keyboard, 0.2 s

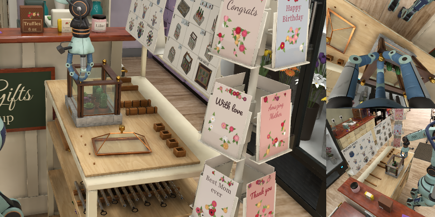R -254 560 1617, 1 100 0, -34 1 94, 11, tips 0 -12 146, 13 6 147, -12 6 147. Base. Camera 1617, 3 38 93, 100 -7 0

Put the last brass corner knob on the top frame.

> f4 x11
